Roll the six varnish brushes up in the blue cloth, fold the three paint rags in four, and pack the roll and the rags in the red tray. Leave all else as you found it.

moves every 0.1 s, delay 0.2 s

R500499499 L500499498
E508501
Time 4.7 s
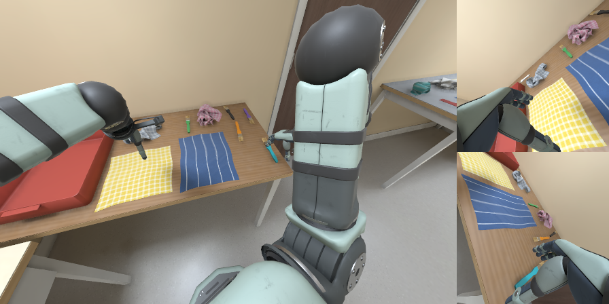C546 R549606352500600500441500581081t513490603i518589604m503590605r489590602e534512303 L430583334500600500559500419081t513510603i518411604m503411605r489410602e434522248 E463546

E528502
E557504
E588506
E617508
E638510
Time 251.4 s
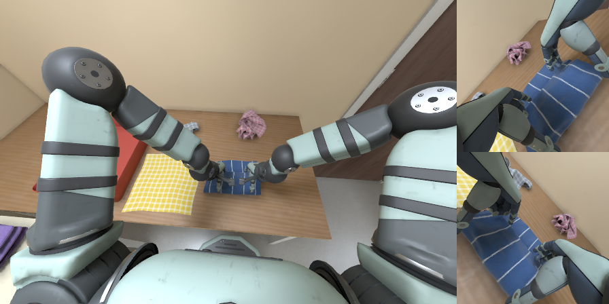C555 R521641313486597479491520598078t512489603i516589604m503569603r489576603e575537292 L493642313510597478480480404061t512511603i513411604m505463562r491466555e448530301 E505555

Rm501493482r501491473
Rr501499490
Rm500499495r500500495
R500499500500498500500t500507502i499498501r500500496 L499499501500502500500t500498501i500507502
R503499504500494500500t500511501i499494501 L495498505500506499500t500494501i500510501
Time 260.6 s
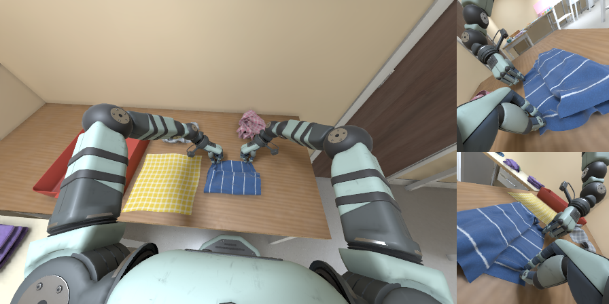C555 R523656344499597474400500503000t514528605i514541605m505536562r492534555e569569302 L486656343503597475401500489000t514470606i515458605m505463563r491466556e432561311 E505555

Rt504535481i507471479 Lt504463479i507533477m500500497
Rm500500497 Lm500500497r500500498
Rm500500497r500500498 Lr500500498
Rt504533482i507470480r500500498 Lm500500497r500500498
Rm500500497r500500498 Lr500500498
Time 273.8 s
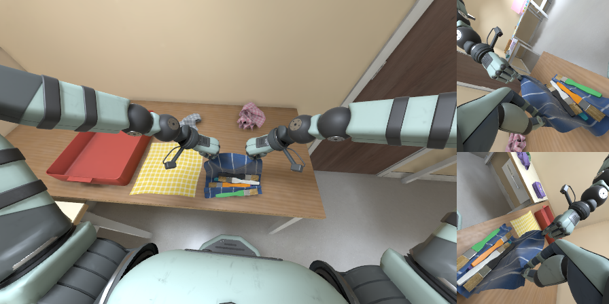C555 R522611321502598521400500507000t513532605i515542605m505538552r492536547e589522272 L485613323501598521400502499000t514470605i515458605m505462553r491463547e420517282 E505555

hold
hold
hold
hold
hold
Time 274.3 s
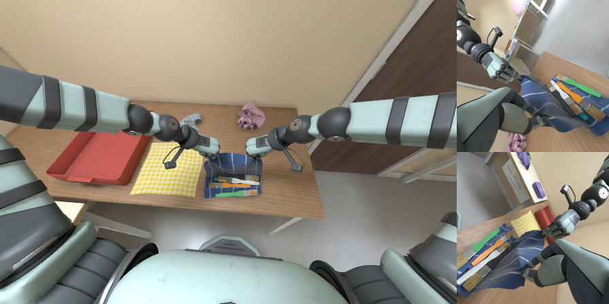C555 R522611321502598521400500507000t513532605i515542605m505538552r492536547e589522272 L485613323501598521400502499000t514470605i515458605m505462553r491463547e420517282 E505555

R500502503499500500500 L500501504499500500500
R501504507 L501503509
R501506510498500500500 L501505511498500500500
R501507511498501500500 L501506511498500500500
R501507511498501500500 L501506512498500500500
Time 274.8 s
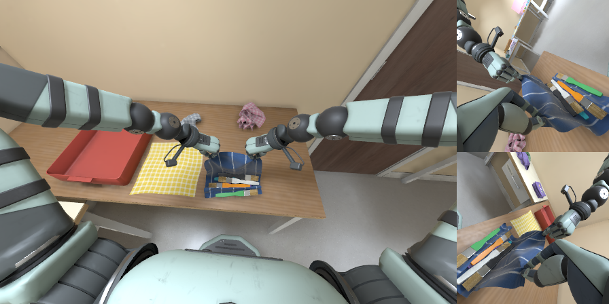C555 R523612322502598520400500507000t513532605i515542605m505538552r492536547e589523274 L485614325501598520400502499000t514470605i515458605m505462553r491463547e421518284 E505555

R501507511498500500500 L501506512498501500500
R501508511498500501500 L501507512498501500500
R501510511497501501500 L501508512498500500500
R501510511497501500500 L501509511497500500500
R501510511498500500500 L501510511497500500500
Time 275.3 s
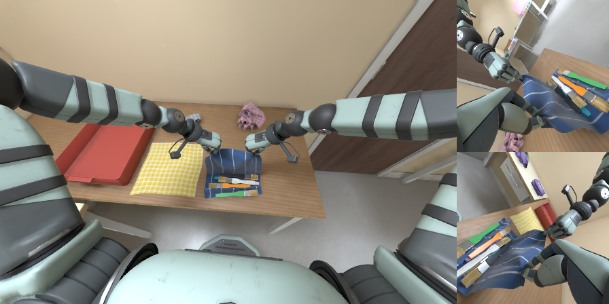C555 R523616329501599515400500508000t513532605i515542605m505538552r492536547e587527279 L486618332501599515400501500000t514470605i515458605m505462553r491463547e424522290 E505555

R501511510498500500500 L501511510498500500500
R501511510498500500500 L501511510498500500500
R500511509498500500500 L501511509498500501500
R500511508498500501500 L501511509498499501500
R501511508498500501500 L501511508498500500500
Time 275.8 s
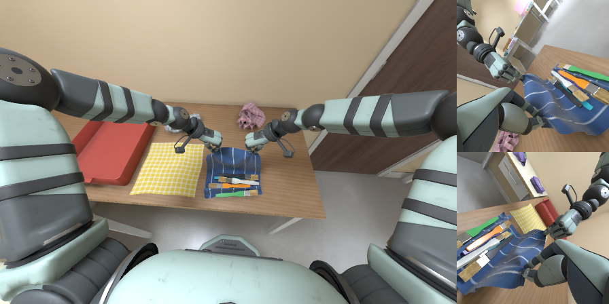C555 R524623335501599510400500508000t513532605i515542605m505538552r492536547e584532285 L487624338501599510400501500000t514470605i515458605m505462553r491463547e426528296 E505555

R501511507498500500500 L500511507498500500500
R501510506498500500500 L500510506498500500500
R500508505 L500509504
R500505502 L500505502
R500501500500500500500
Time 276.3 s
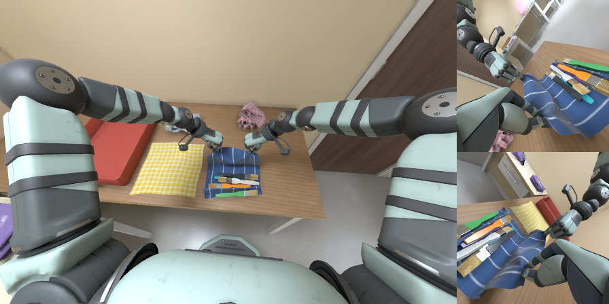C555 R524629339500600506400500508000t513532605i515542605m505538552r492536547e581538290 L487630343500600506400500500000t514470605i515458605m505462553r491463547e429534301 E505555

L500499499500500500500
hold
hold
L500499499
B501500500
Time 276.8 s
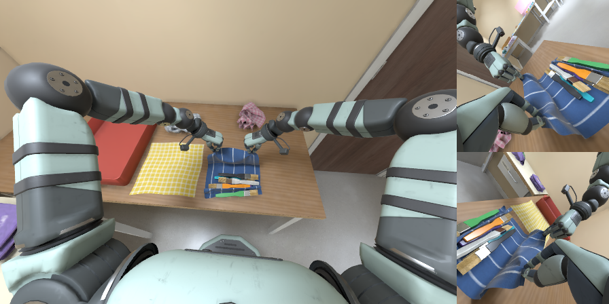C555 R524630340500600505400500508000t513532605i515542605m505538552r492536547e581540291 L487632344501600505400501500000t514470605i515458605m505462553r491463547e430536302 E505555

B503500500
B505500500
B507500500
B510500500
B512500500
B513500500
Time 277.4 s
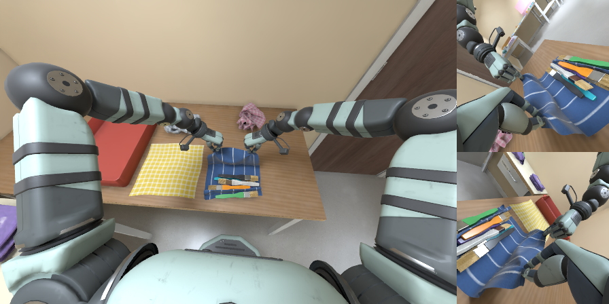C555 R524630341500600505400500508000t513532605i515542605m505538552r492536547e581540291 L487631344501600505400501500000t514470605i515458605m505462553r491463547e430536302 E505555

B513500500
B514501500
B515501500
B516500500
B515500500
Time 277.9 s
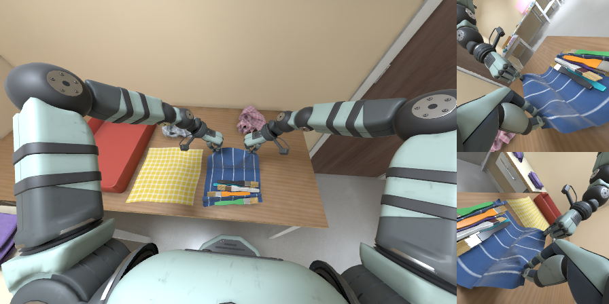C555 R524630340500600505400500508000t513532605i515542605m505538552r492536547e581540291 L487631344500600505400500500000t514470605i515458605m505462553r491463547e429536302 E505555

B515500500
B514500500
B512500500
B511500500
B510500500
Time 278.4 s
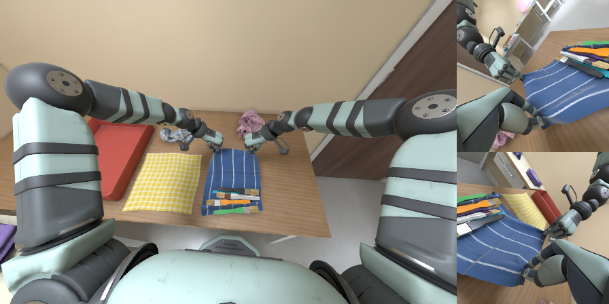C555 R524630340500600505400500508000t513532605i515542605m505538552r492536547e581540291 L487631343501600505400501500000t514470605i515458605m505462553r491463547e430536301 E505555

B507500500
B505500500
B503500500
hold
hold
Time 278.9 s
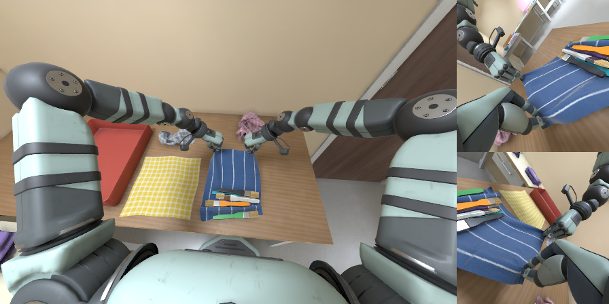C555 R524631340500600505400500508000t513532605i515542605m505538552r492536547e581540290 L487632343501600505400501500000t514470605i515458605m505462553r491463547e430535301 E505555

hold
hold
R500503502499500500500 L500502502499500500500
R500505504498500500500 L500505504498500500500
R501506505498500500500 L501506505498500500500
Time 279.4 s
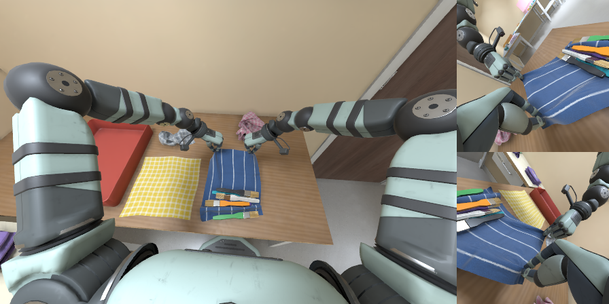C555 R524630340500600505400500508000t513532605i515542605m505538552r492536547e581540291 L487631344501600505400501500000t514470605i515458605m505462553r491463547e430536302 E505555

R501506506498500500500 L501507506498500500500
R501507506498500500500 L501507506498500500500
R500508506498500500500 L501507506498500501500
R501508507498500500500 L500507507497500501500
R501508507497500501500 L500508507497500500500
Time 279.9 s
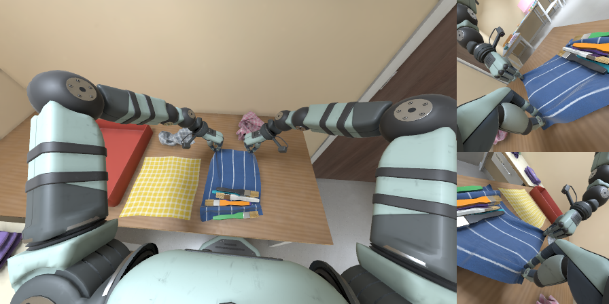C555 R524634344500600501400500508000t513532605i515542605m505538552r492536547e579544294 L487635347500600501400500500000t514470605i515458605m505462553r491463547e431540304 E505555

R501509507497500501500 L501508507497500500500
R501509508497500500500 L501508508498500500500
R501509508497500500500 L501509508498499500500
R500509508498500500500 L500509507497499500500
R501509508498500500500 L500509508497500500500
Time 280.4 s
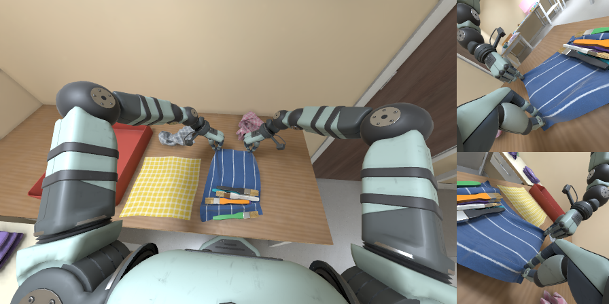C555 R525639348500600496400500508000t513532605i515542605m505538552r492536547e576551297 L488640351500600496400500500000t514470605i515458605m505462553r491463547e434547308 E505555

R501509507497500500500 L501508508497500500500
R501509507497500500500 L501508507497500501500
R501508507497500500500 L501508507497500501500
R501508506497500500500 L500508507497500500500
R500508506498500500500 L500508506498500500500
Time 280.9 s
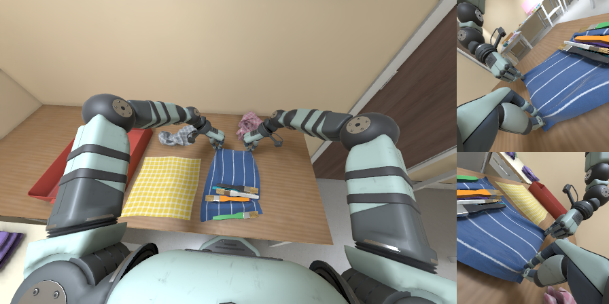C555 R525645353499599490400500508000t513532605i515542605m505538552r492536547e572559300 L488645356499599490400499499000t514470605i515458605m505462553r491463547e437555310 E505555

R500507506498500500500 L501508505498500500500
R500506505498500500500 L501507505498500500500
R501507505498500501500 L500506505498500500500
R501506504498500501500 L500505504498500500500
L500503502
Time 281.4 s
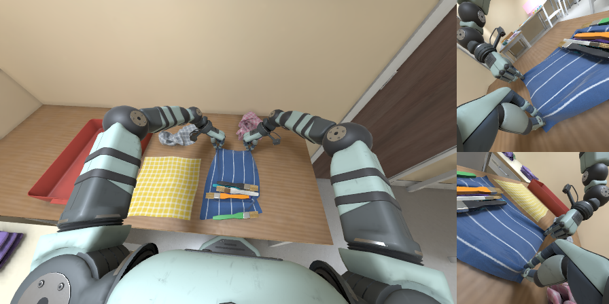C555 R525649356499599485400500508000t513532605i515542605m505538552r492536547e567568302 L488650360499599485400499499000t514470605i515458605m505462553r491463547e440564312 E505555

R500500499
hold
hold
hold
hold
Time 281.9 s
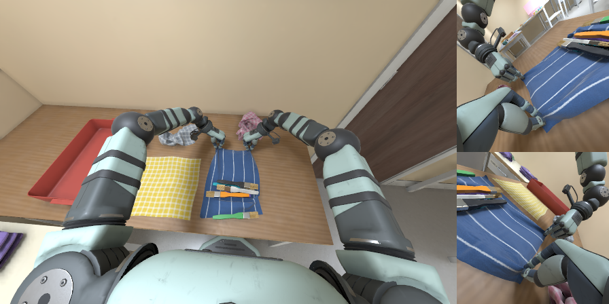C555 R525651358498599483400500508000t513532605i515542605m505538552r492536547e565572302 L489652361499599483400499500000t514470605i515458605m505462553r491463547e441568313 E505555

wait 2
R501500500501500499500 L500500499501500500500
R501501502503500499500 L500502501503500500500
R501503503504500500500 L500503502504500500500
R501503504504500500500 L500503502504500500500
R502503505504501500500 L499503501504500500500
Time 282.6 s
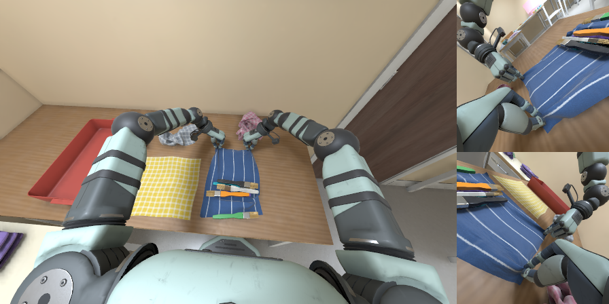C555 R526652359499599486400500508000t513532605i515542605m505538552r492536547e565572303 L488652362499599486400499499000t514470605i515458605m505462553r491463547e441568313 E505555

R501503504505501500500 L499503501505500500500
R501503503504500499500 L499502502505500500500
R501502503503500499500 L500502501503500500500
R501501501502500500500 L500501500502500500500
hold
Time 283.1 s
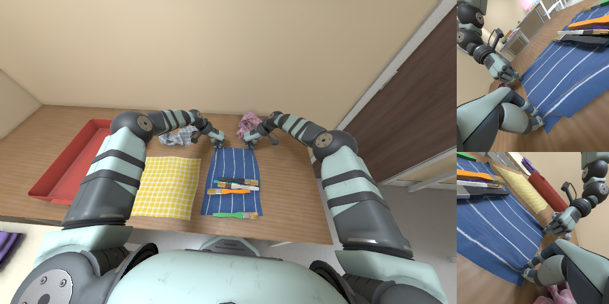C555 R526654363500600493400501508000t513532605i515542605m505538552r492536547e565574303 L488654364499600494400499499000t514470605i515458605m505462553r491463547e441568313 E505555

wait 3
Ri503483492 Lt501480493i503517492r500501500
Rt501509496i501492496m500499502r500499502 Lt500489496i501508497m500500502r500501502
Rt500493500i499510501m500498506r500498505 Lt499505499i499490501m500500505r500501504
Rt500482500i498522500m500499506r500499506 Lt499516499i498477501m500501508r500503506
Rt500480500i498524500m500499505r500500506 Lt499518499i498475499r500502506
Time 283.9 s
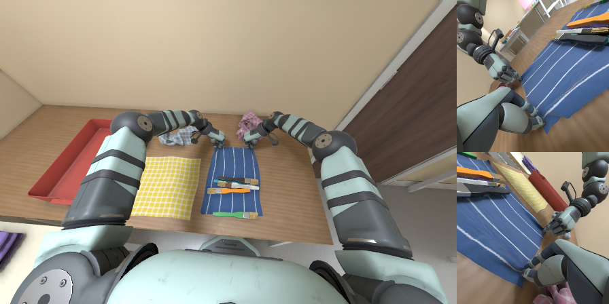C555 R527654363500600494400500508000t512532604i514542605m505538553r492536547e565574302 L488655364499600495400499499000t513470605i514458605m505462553r491464547e441568313 E505555

Rt500486500i499516499m500500502r500499505 Lt500514500i499484499m500501504
Rt500494500i500506500m500500502r500499503 Lt500506500m500500502r500500503
Rm500501503
hold
Rm500500502
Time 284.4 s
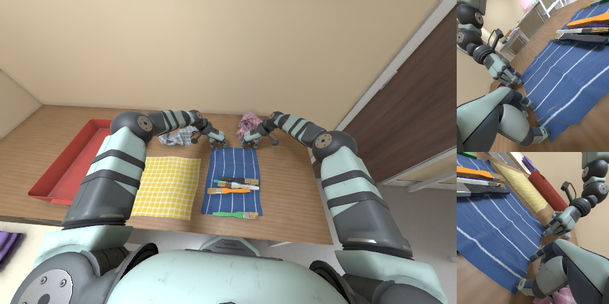C555 R527654363500600494400500508026t512513604i512566605m505536560r492534555e565574302 L488655364499600495400499499025t513487604i512434605m505464562r492466555e441568312 E505555

hold
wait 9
R500498498501500500500 L500498499
L500497499
R500496498 L500496498
R500495497501500500500 L499495497500501499500
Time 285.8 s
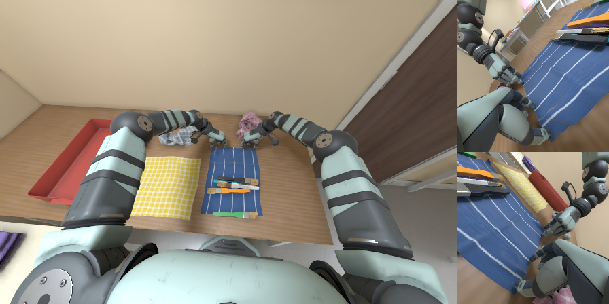C555 R527654363500600495400500509026t512512605i513566606m505536563r492534555e565574302 L488654364499600495400499499026t513487605i512434605m505463562r492466556e441568312 E505555

R502493496502500500500 L497493497501501499500
R505490495502500500500 L495490497502502500500
R508487493502500500500 L493487496503502500500
R510485492502500500500 L491485495502502500500
R511483491502500500500 L490484494502502500500
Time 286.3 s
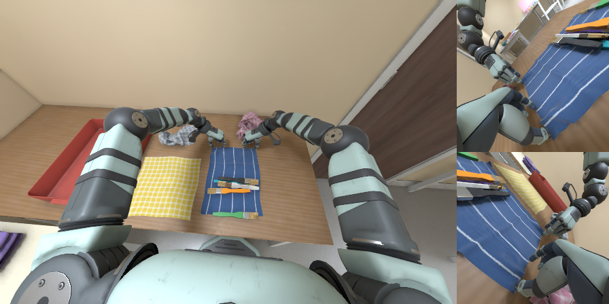C555 R528651362500600497400500508026t512512605i513566606m505536563r492534555e568569302 L487651363500600497400500502026t513487605i512434605m505463562r492466556e440565312 E505555

R511483491 L490483494
R510485492501500500500 L490485495501501500500
R506491495 L494490496
hold
hold
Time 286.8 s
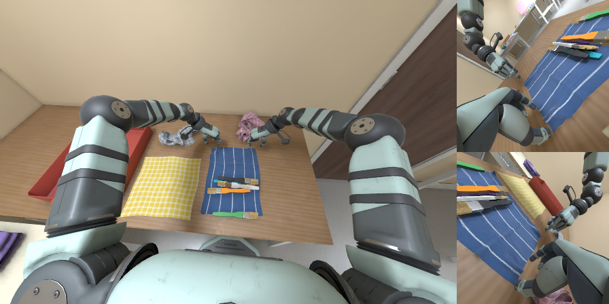C555 R533643359500600500400500509026t512512605i513566606m505536563r492534555e575559299 L481643362500600500400500504026t513487605i512434605m505463562r492466556e435555310 E505555

hold
hold
Rt500498500i500503500m500500503r500500501
R500499498t500491501i502511501m499502517r500499511
Rt500483500i504519500m498519535r499506532
Rt500480498i505518498m499546537r498537544
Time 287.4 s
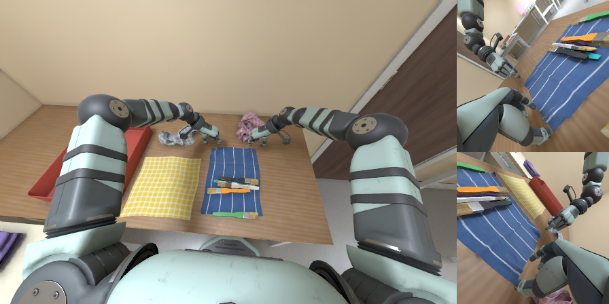C555 R534643358500600500400500508027t512512605i513566606m505536563r492534556e575558299 L481643361500600499400500504026t513487605i512434605m505463562r492466556e434555310 E505555

Ri502512498m499545524r498552534
Ri502505498m500534507r499544514
Ri501503499m500516500r500524501
Rr500512498
hold
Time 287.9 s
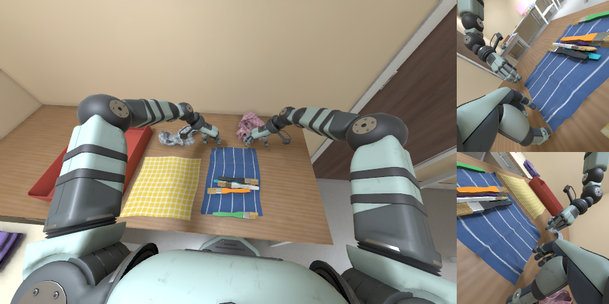C555 R534643358500600500400500508081t512491603i517588605m503582606r490578604e575558299 L481643361500600499400500504026t513487605i512434605m505463562r492466556e434555310 E505555

hold
Rr500501500 Lt500501500i500499500m500500501
Lt500506501i501492502m500499512r500501505
Lt500514501i503485501m499489529r499497524
Lt500520499i505481499m498464539r498473543
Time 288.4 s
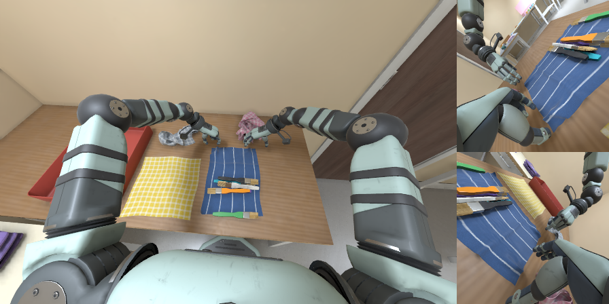C555 R534643358500600500400500508081t512490603i518589604m503589605r489590602e575558299 L481643361500600499400500504027t513488605i512433605m505463563r492466556e434555310 E505555

Lt500517498i504485498m499455530r498450540
Lm500459513r499452521
Lm500477502r500472505
Lm500489499r500486498
Lr500492498
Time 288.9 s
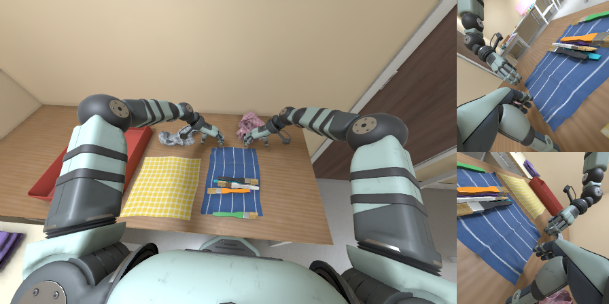C555 R534643358500600500400500508081t512490603i518589604m503589605r489590602e575558299 L481643361500600499400500504081t512509604i517413605m504417606r490420604e434555310 E505555

hold
B497500500
Lr500499500 B485499500
B469499500
B458498500
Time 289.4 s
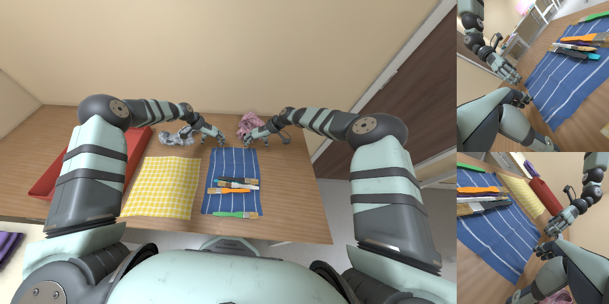C556 R534643358500600500400500508081t512490603i518589604m503589605r489590602e575558299 L481643361500600499400500504081t512510603i517413605m504410605r490410602e434554309 E505555

B458498500
B466499500
B482500500
hold
hold
